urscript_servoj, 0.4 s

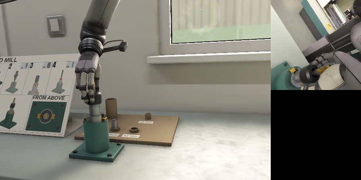R joints 120 22 37 88 -32 -87 -149, 421 -115 946, 0 1 -100, -100 -5 0, 48, tips 13 9 105, 20 70 105, 5 70 105, -8 34 55. Torso joints 783. Base. Camera -113 -314 1051, 97 16 -17, 16 -99 -4
servoj([2.1022, 0.3834, 0.6496, 1.5364, -0.5558, -1.5138, -2.6046])
rq_move(102)
set_thumb([0.013, 0.009, 0.105])
set_index([0.020, 0.070, 0.105])
set_middle([0.005, 0.070, 0.105])
set_ring([-0.008, 0.034, 0.055])
set_torso([0.783])
set_base([0.000, 0.000, 0.0000])

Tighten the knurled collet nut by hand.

servoj([2.1025, 0.3438, 0.6651, 1.5486, -0.6369, -1.5519, -2.7240])
set_thumb([0.012, 0.009, 0.105])
set_base([0.000, 0.000, 0.0002])
